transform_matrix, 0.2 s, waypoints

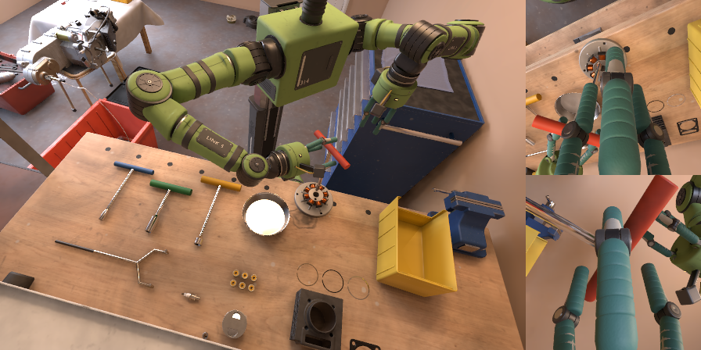R 381 -150 249, 9 98 -16, -89 15 43, 61. L 383 -4 283, 0 0 -100, 66 75 0, 35. Camera 629 -560 760, -43 35 -83, 53 85 8
right matrix: -0.446 -0.890 0.092 0.381 -0.099 0.151 0.983 -0.150 -0.889 0.430 -0.156 0.249; gripper: 0.061
left matrix: -0.751 0.660 0.003 0.383 0.660 0.751 -0.003 -0.004 -0.004 0.000 -1.000 0.283; gripper: 0.035

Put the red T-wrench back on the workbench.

right matrix: -0.446 -0.890 0.093 0.381 -0.099 0.152 0.983 -0.146 -0.890 0.429 -0.156 0.248
left matrix: -0.751 0.660 0.003 0.383 0.660 0.751 -0.003 -0.004 -0.004 -0.001 -1.000 0.283
